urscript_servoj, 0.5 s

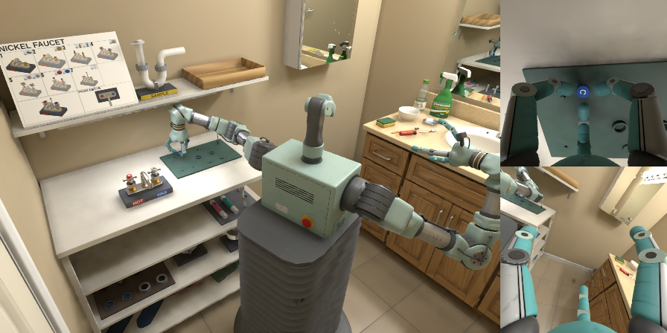R joints 41 46 19 117 -91 101 -133, 398 -249 293, 29 95 -9, 95 -30 -4, 142, tips 0 -82 147, 71 41 147, -71 41 147. L joints 68 55 84 83 -17 -134 110, 58 778 19, 0 15 -99, 98 20 4, 32, tips 0 24 133, 21 -12 133, -21 -12 133. Torso joints 248. Base. Camera -793 -466 861, 63 56 -54, 66 -75 -1
servoj([0.7203, 0.7956, 0.3348, 2.0340, -1.5826, 1.7593, -2.3288]) # right
rq_move(0) # right
set_thumb([0.000, -0.082, 0.147]) # right
set_index([0.071, 0.041, 0.147]) # right
set_middle([-0.071, 0.041, 0.147]) # right
servoj([1.1911, 0.9571, 1.4591, 1.4481, -0.2992, -2.3398, 1.9138]) # left
rq_move(198) # left
set_thumb([0.000, 0.024, 0.133]) # left
set_index([0.021, -0.012, 0.133]) # left
set_middle([-0.021, -0.012, 0.133]) # left
set_torso([0.248])
set_base([0.000, 0.000, 0.0000])

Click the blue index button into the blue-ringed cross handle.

servoj([0.7205, 0.7957, 0.3340, 2.0333, -1.5831, 1.7593, -2.3292]) # right
servoj([1.2649, 1.0414, 1.4608, 1.2234, -0.3877, -2.3797, 2.0273]) # left
rq_move(197) # left
set_base([0.000, 0.000, -0.0001])
